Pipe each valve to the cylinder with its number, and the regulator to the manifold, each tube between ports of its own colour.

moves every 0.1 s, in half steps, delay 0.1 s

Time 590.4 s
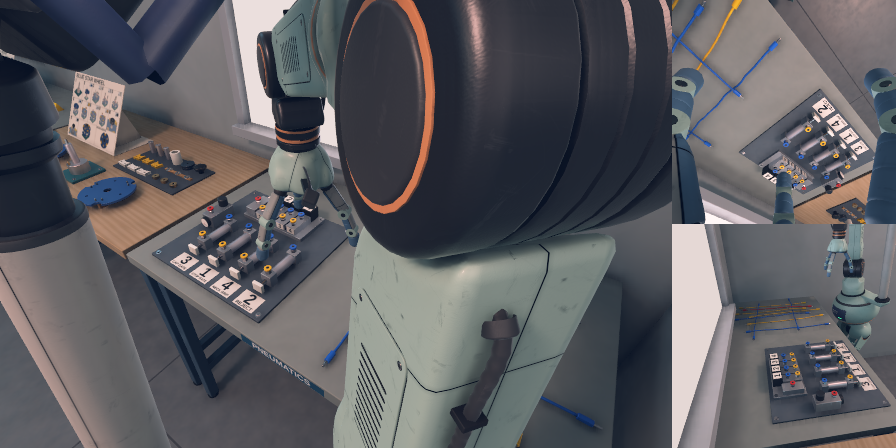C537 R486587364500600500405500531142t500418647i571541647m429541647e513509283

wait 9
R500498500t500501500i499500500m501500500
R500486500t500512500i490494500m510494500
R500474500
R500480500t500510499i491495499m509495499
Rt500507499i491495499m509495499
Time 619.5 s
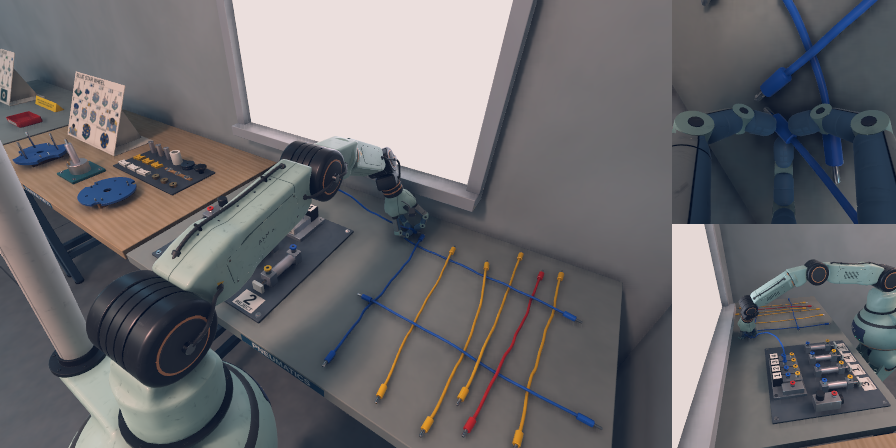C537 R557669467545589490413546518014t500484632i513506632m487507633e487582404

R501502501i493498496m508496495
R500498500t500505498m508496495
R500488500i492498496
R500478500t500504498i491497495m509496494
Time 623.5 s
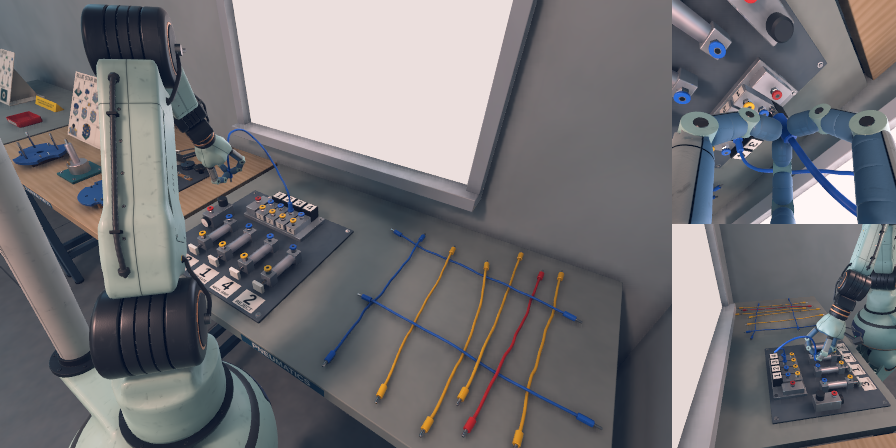C537 R419628480516589542531455583008t500489630i512505632m488505632e430523383

R486562471500520500500
R486554474500514500500
R487546476
R488540478499502501500
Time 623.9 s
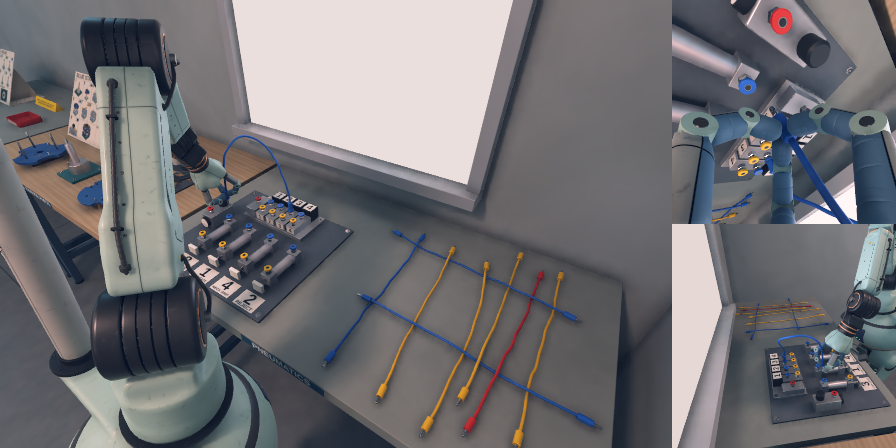C537 R416641473522589541542454578008t500489630i512505632m488505632e426527387

R492524485
hold
hold
hold
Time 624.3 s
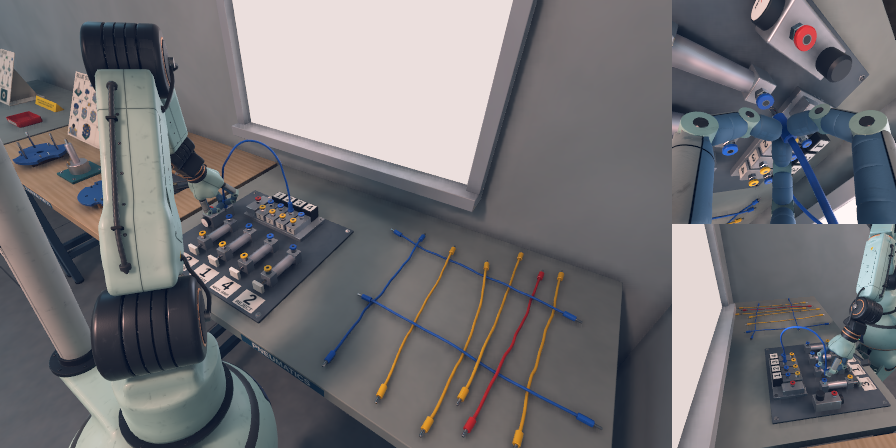C537 R415646471521589540542455578008t500489630i512505632m488505632e424529388

hold
R506512500t500504498i487495491m513495492
R508522500t500505497i486495490m514495490
R507520501
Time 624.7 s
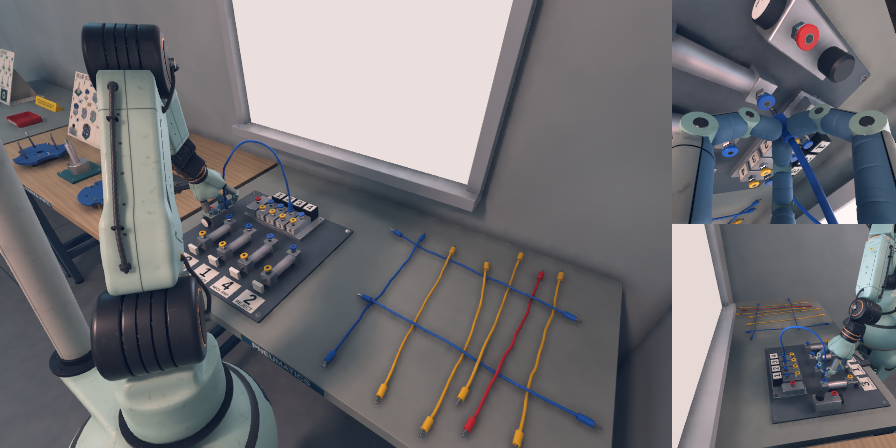C537 R416647471521589540542455578008t500489630i512505632m488505632e425529389

R506512503
R504508501
R503506500
R500506500
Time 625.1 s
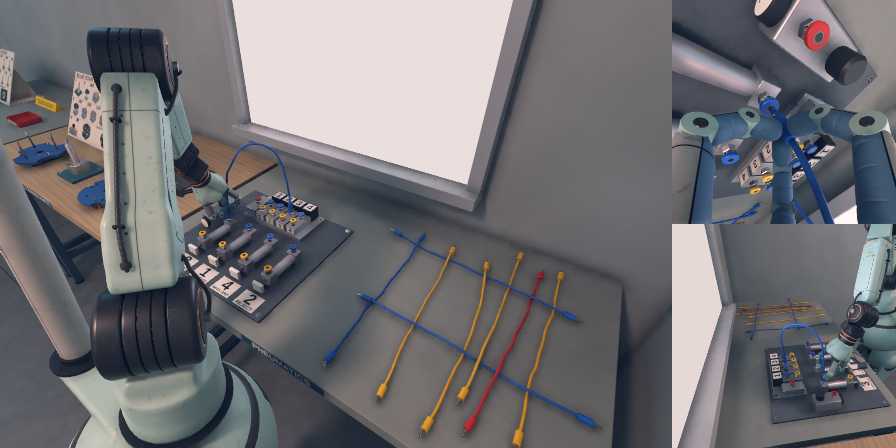C537 R417650471521589540542455579008t500489629i512505632m488505632e425531391

R500506500
R499504499
R497504494
R498506496
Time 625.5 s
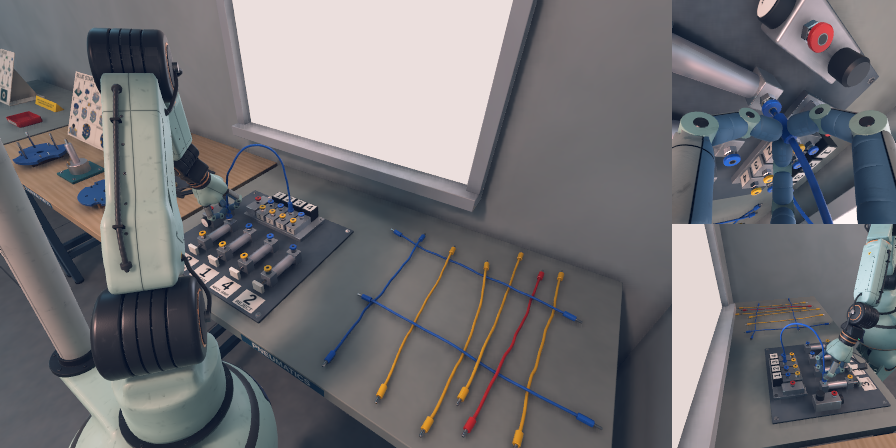C537 R416650471521589540542455579008t500490629i512505632m488505632e425531391

R499510499
R500510500
R500510500
Rt500503499i485494489
